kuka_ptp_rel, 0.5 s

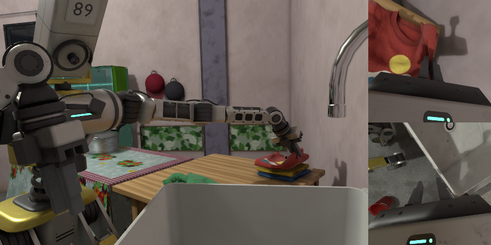R joints 63 57 -36 128 -89 115 -25, 357 -234 232, 15 9 -98, 99 -4 14, 34. L joints 67 66 -62 31 66 -52 -125, 465 774 98, 33 48 -81, 94 -14 30, 7. Torso joints 307. Base. Camera 744 -494 400, -55 83 -12, 84 54 -5

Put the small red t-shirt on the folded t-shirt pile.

R: PTP_REL {A1 -0.04, A2 0.05, A3 0.03, A4 0.03, A5 0.01, A6 -0.03, A7 -0.02}
L: PTP_REL {A1 -1.60, A2 -1.61, A3 0.64, A4 -2.40, A5 0.98, A6 2.56, A7 -0.66}
L: GRIP(17.8)
